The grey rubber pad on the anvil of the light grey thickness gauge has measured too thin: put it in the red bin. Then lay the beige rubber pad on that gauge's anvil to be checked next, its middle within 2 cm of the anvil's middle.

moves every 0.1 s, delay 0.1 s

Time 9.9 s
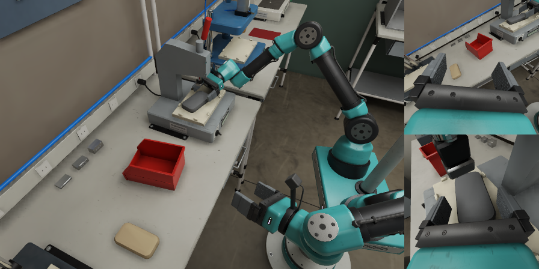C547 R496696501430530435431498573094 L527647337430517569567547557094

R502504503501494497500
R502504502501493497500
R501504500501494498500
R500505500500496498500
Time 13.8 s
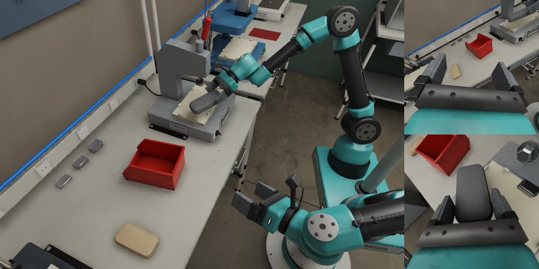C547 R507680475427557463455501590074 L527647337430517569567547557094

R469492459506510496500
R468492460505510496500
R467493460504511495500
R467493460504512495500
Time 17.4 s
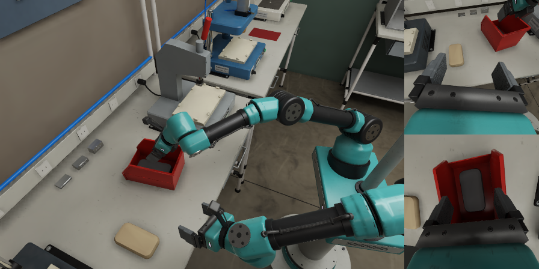C547 R453694412443581512523502597084 L490679333422536551559520578094

R529458513 L460535496503490491500
R534464517 L461534496503491490500
R538470522 L462532497503491490500
R540474524 L464530497502491491500
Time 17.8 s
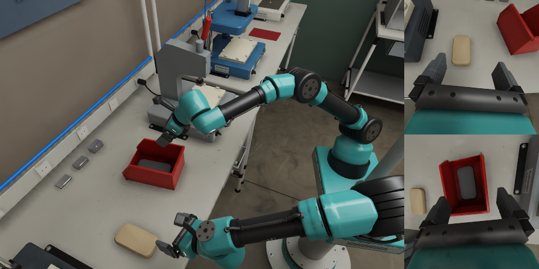C547 R465675417443582512523502597094 L472694331421545542550508586094

R540477526 L472523498501493494500
R542476526 L481516498501495496500
R542478526 L491507498
R541479526
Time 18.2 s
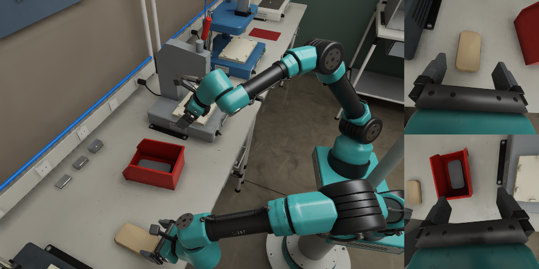C547 R483664428443581512523502597094 L460705330423553535541500591094

R541479527
R541479526
R541479526
R542479527
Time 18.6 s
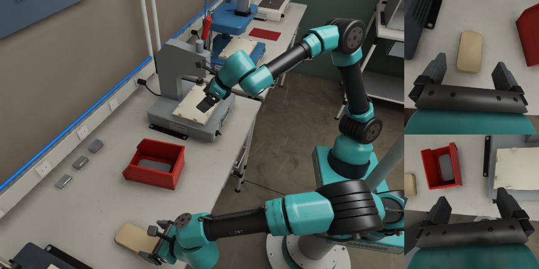C547 R502655440443581512523502597094 L459705330422553535541500591094

R542479527
R541479526
R541479526
R541480526501500499500
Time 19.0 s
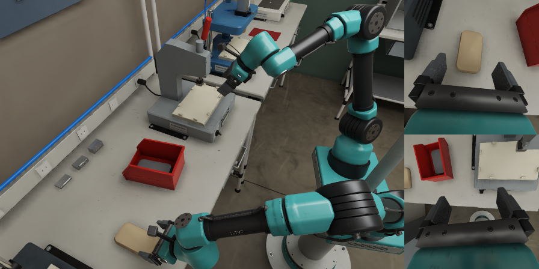C547 R520645452443582512523502597094 L459705330422553535541500591094

R542479526
R541479526
R541479527
R537482524
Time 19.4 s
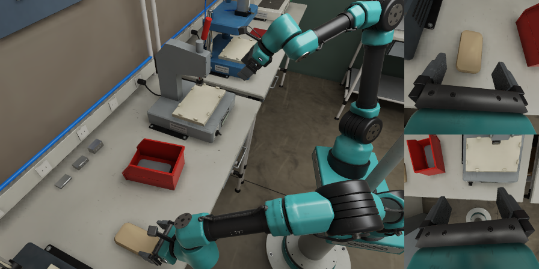C547 R536637463444582512523501597094 L459705330422553535541500591094

R530485519
R519490512
R509496506
hold
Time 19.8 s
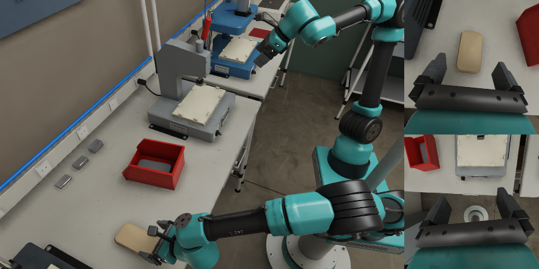C547 R552629473444582512523501597094 L459705330422553535541500591094

R500500500
hold
L499501501
L496507502
L492514503
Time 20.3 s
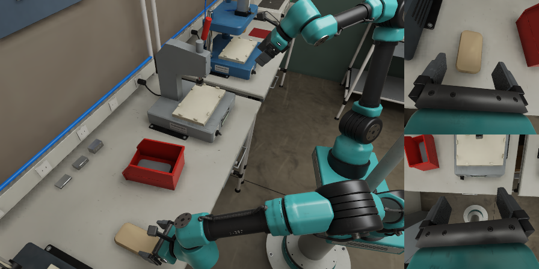C547 R553629473444582512523501597094 L459706330422553535541500591094

L486524506
L482530508
L483530508
L487524506
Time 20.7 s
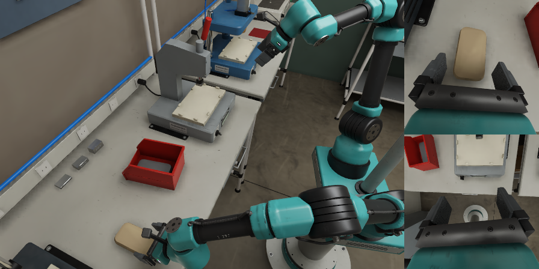C547 R552629473444582512523501597094 L452717333423553535541500591094

L491517504
L494510502
L497504501
hold
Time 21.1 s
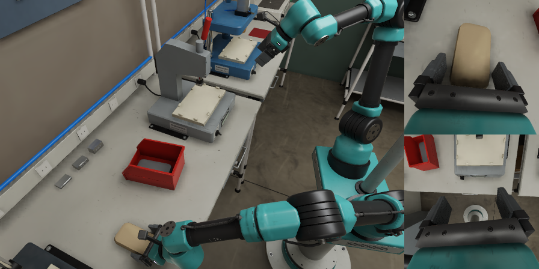C547 R552629473444582512523501597094 L449723334422553535541500591094

hold
L501500500500500500468
hold
L500500499
hold
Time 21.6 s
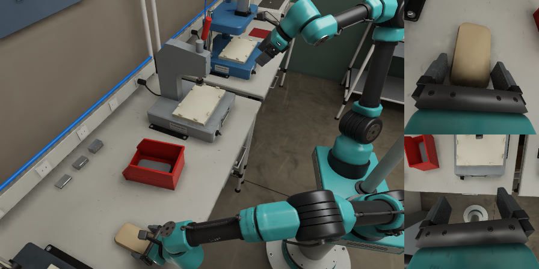C547 R552629473444582512523501597094 L449723334422553535541500591085

hold
hold
L500499500
L500490500
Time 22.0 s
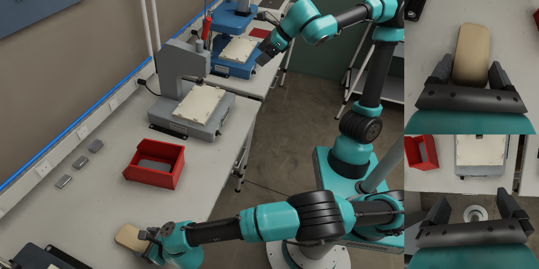C547 R552629473444582512523501597094 L449723334422553535541500591074

L501480501
L504475505500501500500
L506475511500502500500
L508480515500503500500
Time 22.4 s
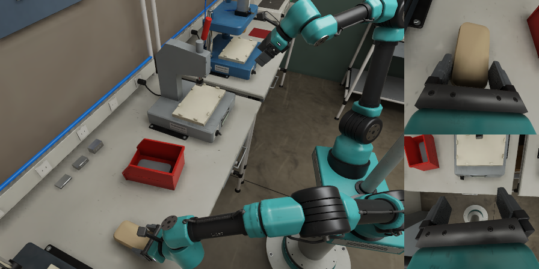C547 R552629473444582512523501597094 L450716335423553535541500591074

L507486515500503500500
L504493509
hold
L500500500
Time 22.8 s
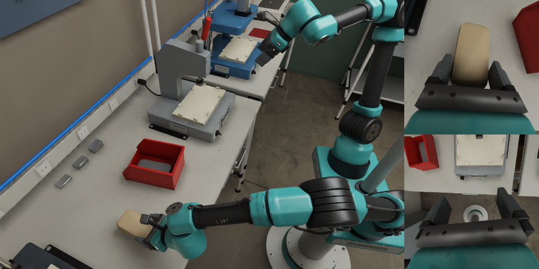C547 R552629473444582512523501597094 L452710341424553538545500589074

hold
L500499501
L503494508500502500500
L507487516500503500500
L511476524500505500500
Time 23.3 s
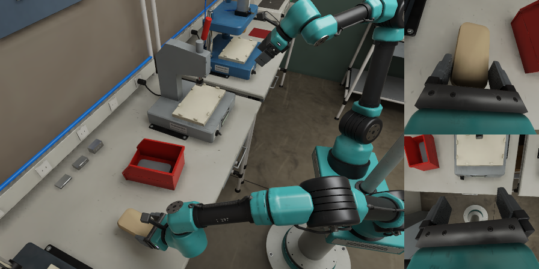C547 R552629473444582512523501597094 L453709342425553539546500589074

L514468531500507500500
L516466536500507500500
L517467541501507500500
L518473544501508500500
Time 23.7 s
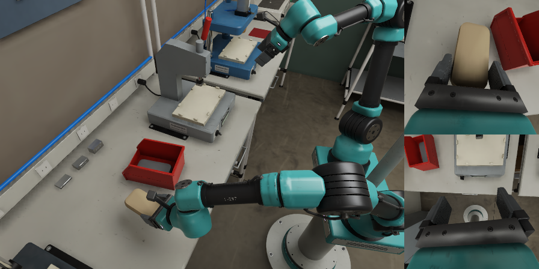C547 R552629473444582512523501597094 L459696355428553545553500585074

L519478547500508500500
L519485548500508501500
L520491549500508501500
L521496551500508500500
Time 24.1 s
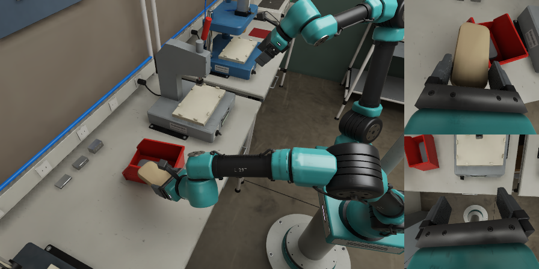C547 R553629473444582512523501597094 L467687375434553553563500578074

L521499550500508500500
L521501551500508500500
L520502551501508500500
L520503551501508500500
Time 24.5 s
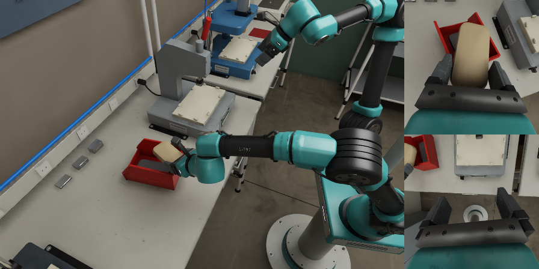C547 R552629473444582512523501597094 L476686398441553561572501570074

L520503551500508500500
L521503551500508500500
L521503550500507500500
L520503550500507500500
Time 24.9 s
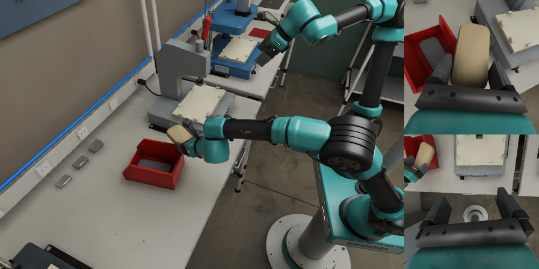C547 R552629473444582512523501597094 L485688420449553567580500561074

L520503551500508500500
L519503550501508500500
L520504552501508500500
L519503551500508500500
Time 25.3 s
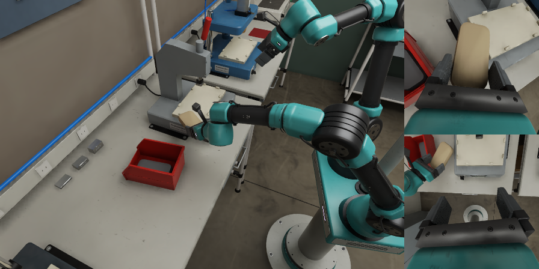C547 R552629473444582512523501597094 L493689443457553573586500551074

L518503552500508500500
L515503552500507500500
L510503551500506500500
L503505551501505500500
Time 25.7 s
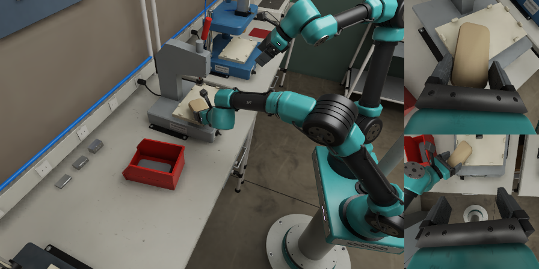C547 R552629473444582512523501597094 L501691466465553577591500541074

L497508550501504500500
L493512540
L492514529
L493511516
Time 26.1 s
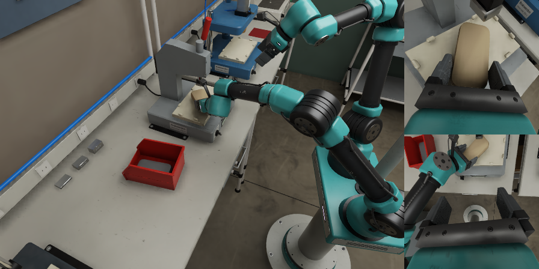C547 R552629473444582512523501597094 L500695487470553579594500535074

L496508508
L498503502
hold
L500500500
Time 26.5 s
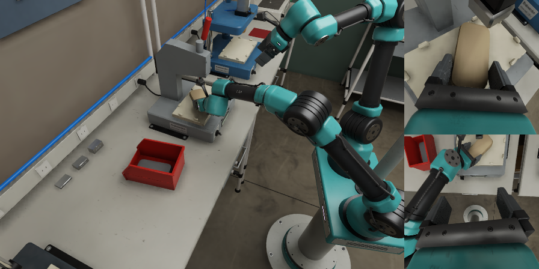C547 R552629473444582512523501597094 L498698492470553579594500535074

hold
L500500500500500500520
hold
hold
hold
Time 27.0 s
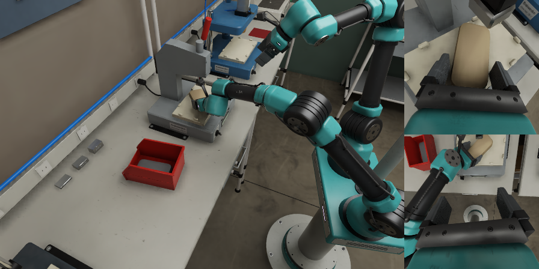C547 R552629473444582512523501597094 L498698492470553579594500535087

L500500499
L503496491
L506490482
L511482470
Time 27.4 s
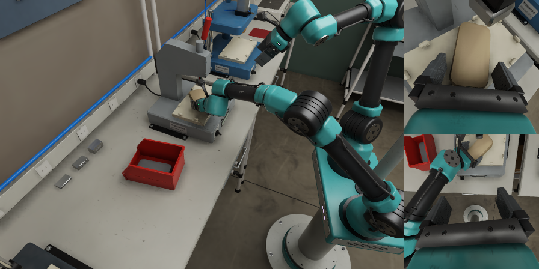C547 R552629473444582512523501597094 L499698490470553579594500535094

L514478462
L516475457
L515478461
L512481468
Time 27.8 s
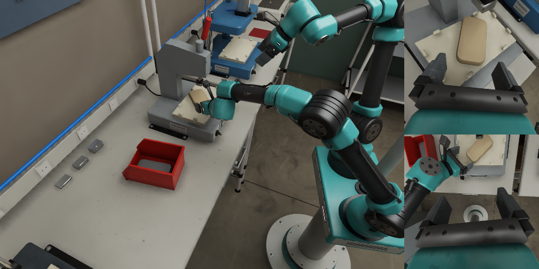C547 R552629473444582512523501597094 L503690477470553579593500536094

L507489480
L504495491
L501498497
hold
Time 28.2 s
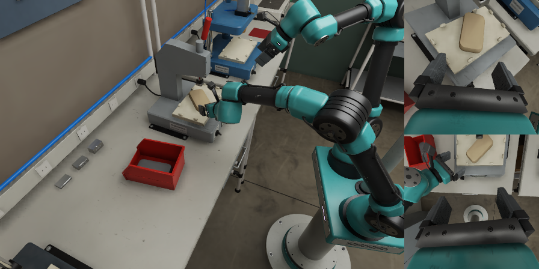C547 R552629473444582512523501597094 L508683465470553579593500536094

hold
hold
hold
hold
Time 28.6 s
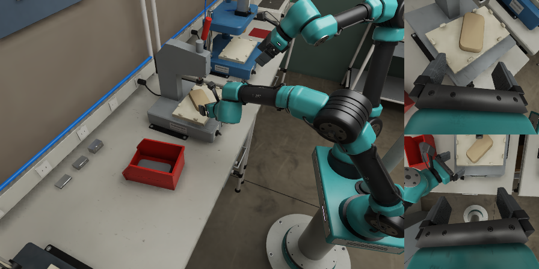C547 R552629473444582512523501597094 L508683465470553579593500535094

hold
hold
hold
hold
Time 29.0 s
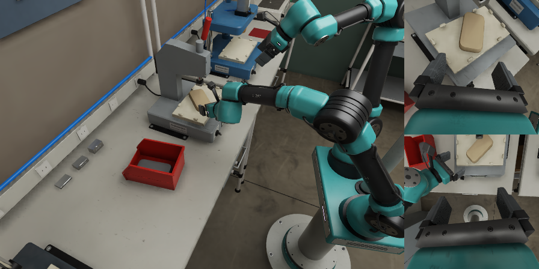C547 R552629473444582512523501597094 L508683465470553579594500535094

done
